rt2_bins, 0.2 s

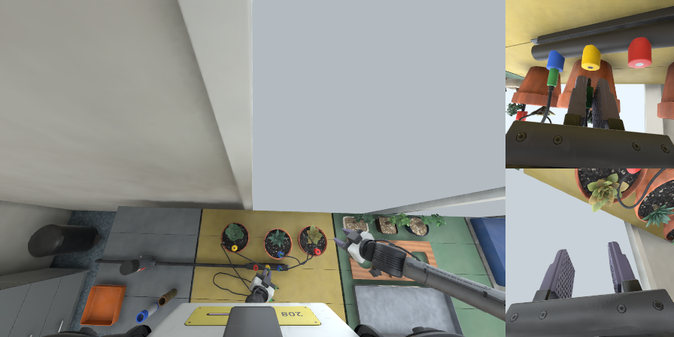R 203 -357 301, 32 27 -91, -64 77 0, 44. L 43 -64 98, 51 -32 -80, 53 85 1, 12. Base. Head 0 69. Camera 216 0 1022, 36 0 -93, 0 -100 0

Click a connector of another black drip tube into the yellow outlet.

0 128 128 128 128 128 128 135 128 128 121 128 122 127 255 128 128 128 128 128
